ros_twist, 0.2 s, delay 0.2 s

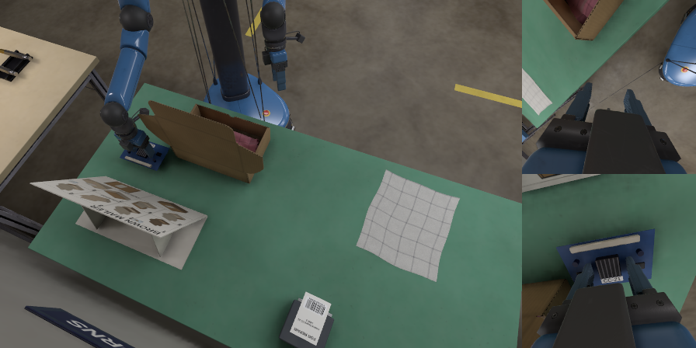R 531 -405 842, 0 0 -100, -56 -83 0, 60. L 456 129 961, 34 0 -94, -94 0 -34, 60. Base. Camera 1207 -63 1850, -43 5 -90, 23 97 -5

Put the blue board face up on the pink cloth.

right_twist: {linear: {x: 0.001, y: 0.000, z: -0.002}, angular: {x: 0.00, y: 0.00, z: 0.00}}
right_gripper: {position: 0.020}
left_twist: {linear: {x: 0.000, y: 0.000, z: 0.000}, angular: {x: 0.00, y: 0.00, z: 0.00}}
left_gripper: {position: 0.060}
cmd_vel: {linear: {x: 0.000, y: 0.000}, angular: {z: 0.00}}
